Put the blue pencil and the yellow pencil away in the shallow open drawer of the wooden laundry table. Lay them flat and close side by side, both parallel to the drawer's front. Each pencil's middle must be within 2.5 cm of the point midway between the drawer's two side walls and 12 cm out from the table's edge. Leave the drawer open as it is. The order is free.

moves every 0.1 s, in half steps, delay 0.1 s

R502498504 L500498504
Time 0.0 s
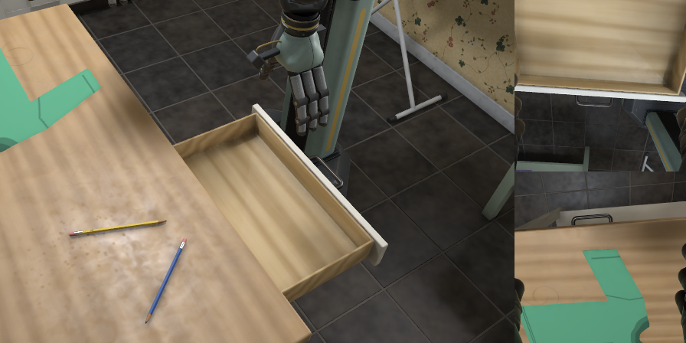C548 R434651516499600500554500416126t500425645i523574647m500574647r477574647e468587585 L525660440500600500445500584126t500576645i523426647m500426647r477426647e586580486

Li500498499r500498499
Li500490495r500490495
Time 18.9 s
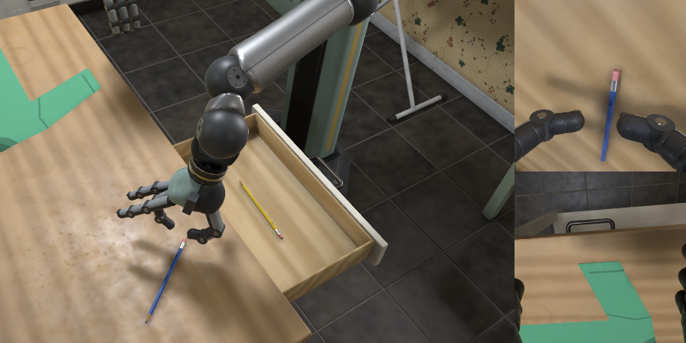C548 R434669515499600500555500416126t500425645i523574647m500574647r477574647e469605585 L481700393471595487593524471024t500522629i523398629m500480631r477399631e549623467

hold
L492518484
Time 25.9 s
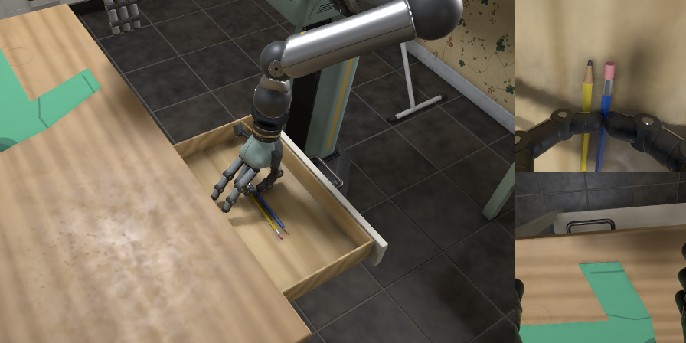C548 R434669515499600500555500416126t500425645i523574647m500574647r477574647e469605585 L516734445492596475583520552001t500513629i523410639m500494631r477411639e585626465

L500496504t500499499m500502499
Lt500500501m500501500
Lt500501500m500499500
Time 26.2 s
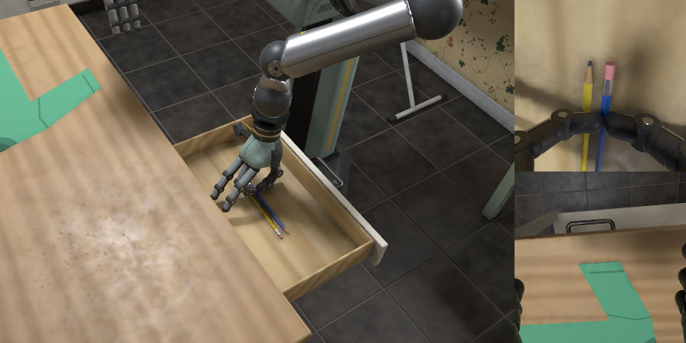C548 R434669515499600500555500416126t500425645i523574647m500574647r477574647e469605585 L516734445492596475583520552001t500513629i523410639m500494631r477411639e585626465

hold
Lt500502500i500499499m500498500
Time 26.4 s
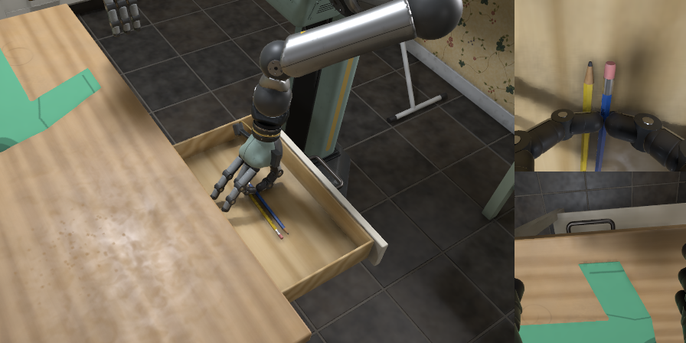C548 R434669515499600500555500416126t500425645i523574647m500574647r477574647e469605585 L516734445492596475583520552002t500513629i523410639m500494631r477411639e585626465

L502498504t500505500i500493495m500492500r500493496
L502496504t500508500i500490493m500490500r500491494
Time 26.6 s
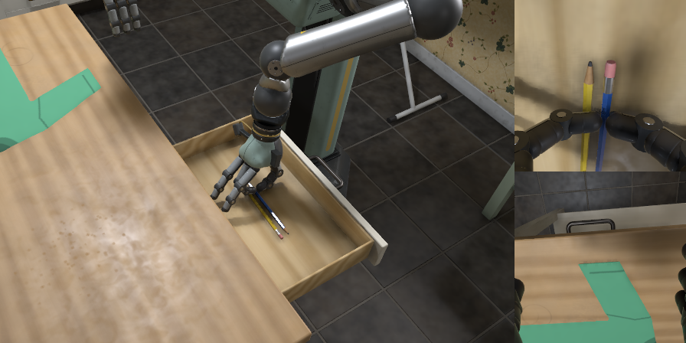C548 R434669515499600500555500416126t500425645i523574647m500574647r477574647e469605585 L516734445492596475583520552005t500514629i523409638m500492631r477409638e585626465

L504492504t500510500m500488499r500490493
L504484504t500512500i500493495m500488500r500493494
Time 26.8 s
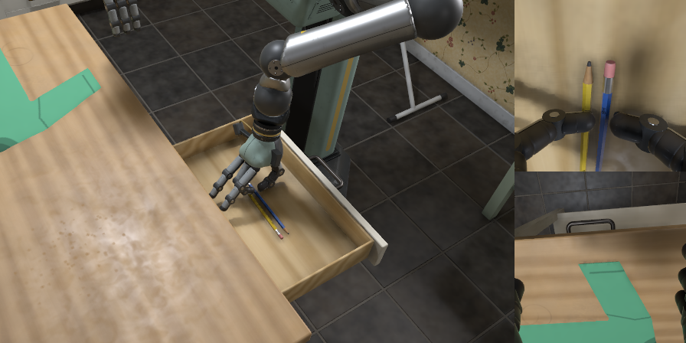C548 R434669515499600500555500416126t500425645i523574647m500574647r477574647e469605585 L516733445492596475583520552017t500519629i523402633m500485631r477403634e586626465

L504476504t500512500m500488500
L506464504500498498500t500513502i500497498m500488500
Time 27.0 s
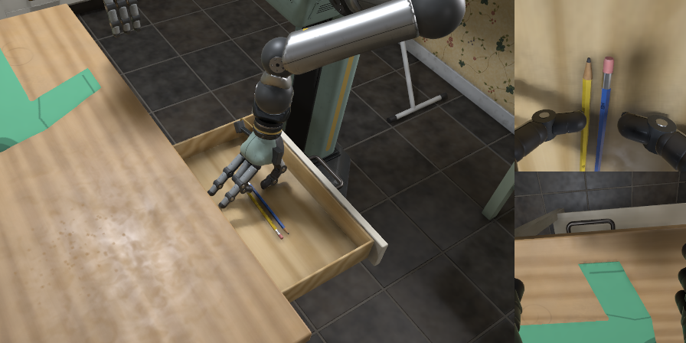C548 R434669515499600500555500416126t500425645i523574647m500574647r477574647e469605585 L517731446492596475583521552030t500526629i523399630m500478631r477400631e587625466

L506452504502498496500t500513506m500488502r500497497
L504432502504498492500t500513511m500488507
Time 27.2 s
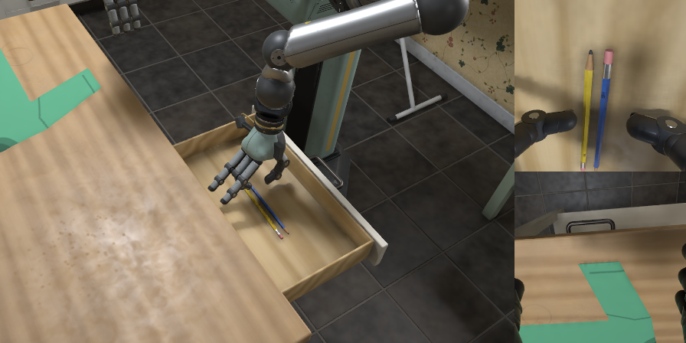C548 R434669515499600500555500416126t500425645i523574647m500574647r477574647e469605585 L517726446493597476583519553044t500533631i523398630m500472631r477401632e588623467

L502416502506498488500t500512513m500488511
L502406504506498488500m500491509
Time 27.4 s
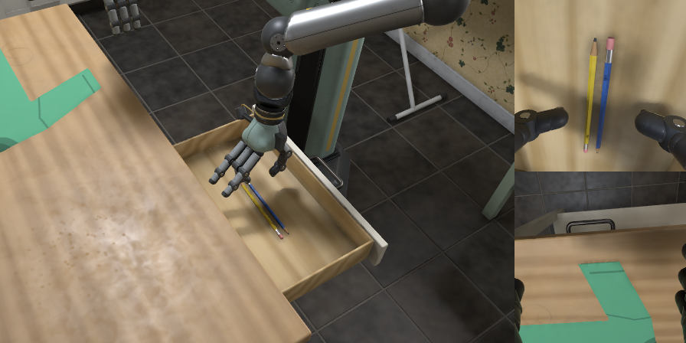C548 R434669515499600500555500416126t500425645i523574647m500574647r477574647e469605585 L518717446497597478583514554059t500541638i523398630m500463637r477400632e587618470

L500406504506500490500t500503504
L500420502506500492500t500499500e480442536
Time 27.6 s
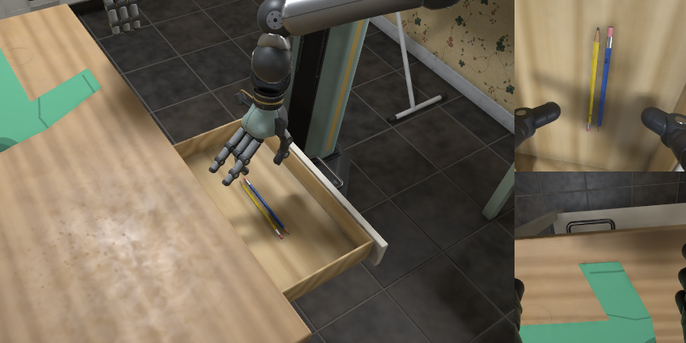C548 R434669516499600500555500416126t500425645i523574647m500574647r477574647e469605585 L518707446501598480584510554068t500545643i523398629m500459642r477400632e586612473

L502440502504500494500t500501499e480448536
L502464502t500498497
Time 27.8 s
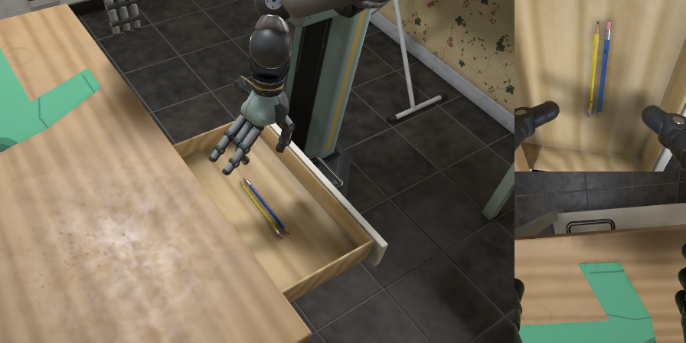C548 R434669516499600500554500416126t500425645i523574647m500574647r477574647e469605585 L518699446503598482584507554069t500545643i523398629m500459642r477400632e584606477

L500488502
hold
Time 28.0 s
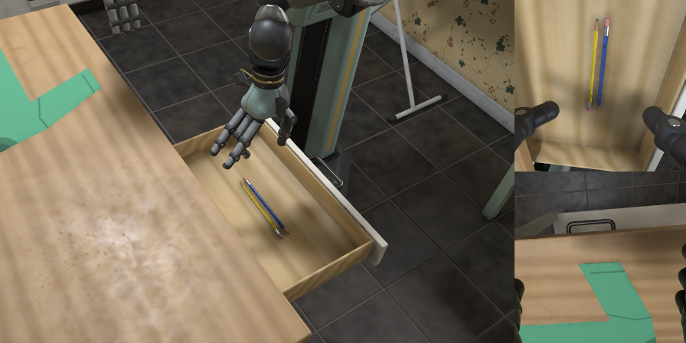C548 R434669516499600500554500416126t500425645i523574647m500574647r477574647e469605585 L518698446503598482584507554067t500543642i523398629m500459642r477400632e584605478

hold
hold
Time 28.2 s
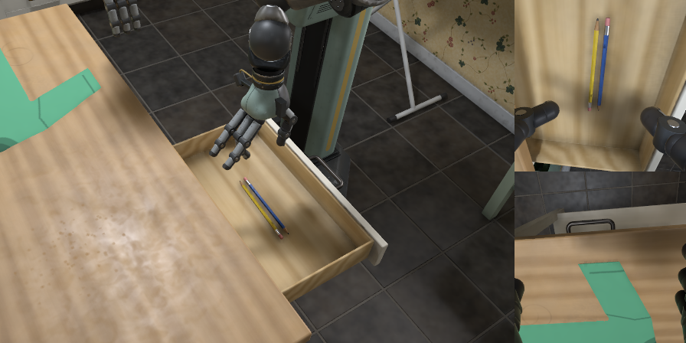C548 R434669515499600500555501416126t500425645i523574647m500574647r477574647e469605585 L518699446503598482584507554066t500542641i523398629m500459642r477400632e584605478

hold
hold
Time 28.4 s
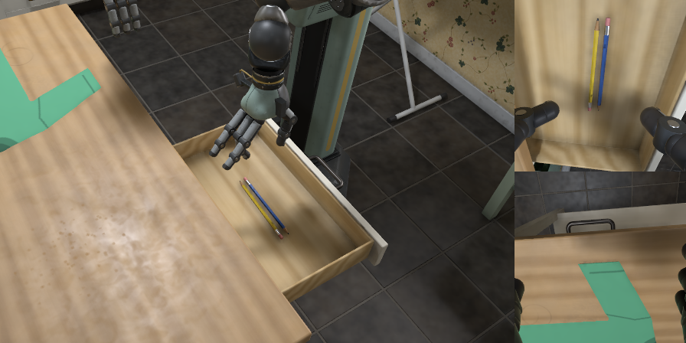C548 R434669516499600500555500416126t500425645i523574647m500574647r477574647e469605585 L518699446503598482584507554066t500542641i523398629m500459642r477400632e584605478

hold
hold
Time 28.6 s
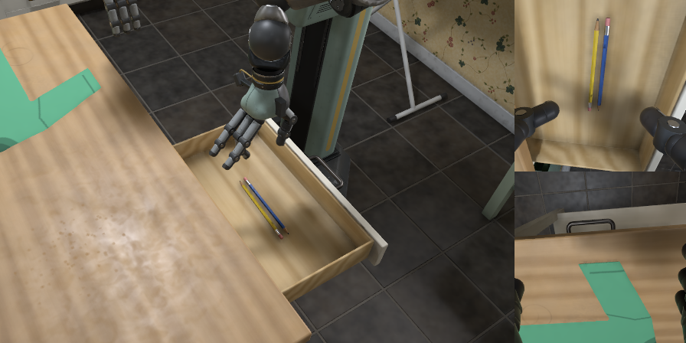C548 R434669516499600500554500416126t500425645i523574647m500574647r477574647e469605585 L518699446503598482584507554066t500542641i523398629m500459642r477400632e584605478

hold
hold
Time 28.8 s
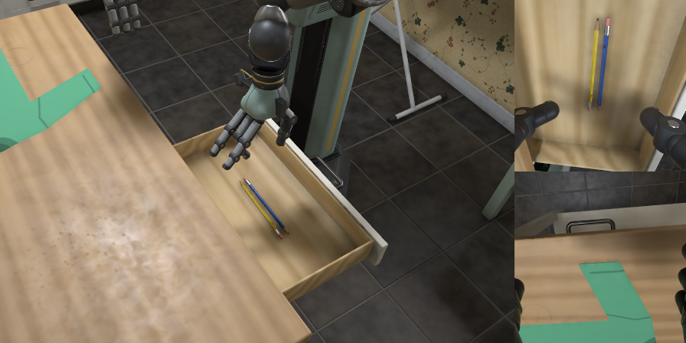C548 R434669515499600500554500416126t500425645i523574647m500574647r477574647e469605585 L518699446503598482584507554066t500542641i523398629m500459642r477400632e584605478

hold
hold
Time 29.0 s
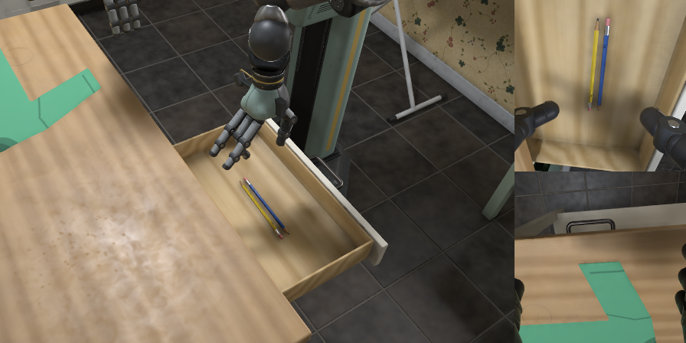C548 R434669516499600500554500416126t500425645i523574647m500574647r477574647e469605585 L518699446503598482584507554066t500542641i523398629m500459642r477400631e584605478

hold
hold
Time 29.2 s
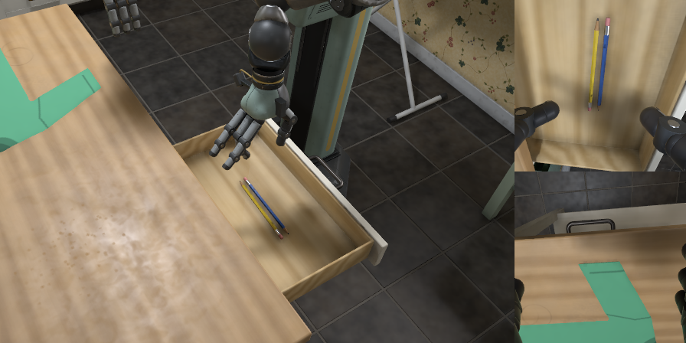C548 R434669516499600500555500416126t500425645i523574647m500574647r477574647e469605585 L518699446503598482584507554066t500542641i523398629m500459642r477400631e584605478

done
